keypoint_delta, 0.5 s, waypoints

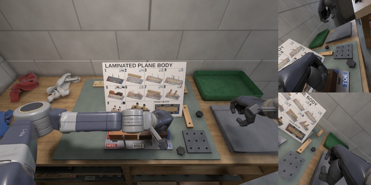R 377 441 290, 0 100 0, 0 0 100, 12, tips 17 28 107, 18 66 108, 6 43 74, -9 40 66, -21 39 59. L 112 531 288, 17 98 7, -78 18 -60, 0, tips 21 -44 80, 17 -48 124, 6 -43 74, -10 -41 66, -22 -39 60. Base. Head 0 46. Camera 644, 0 72 69, 100 0 0

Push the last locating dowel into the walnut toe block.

R500500501500501495500501504t500500500i500499500m500501499r500500499l500500500 L498522502497501499497501499t501500501i500500500m500500500r500500500l500500500 B500500500 E499501
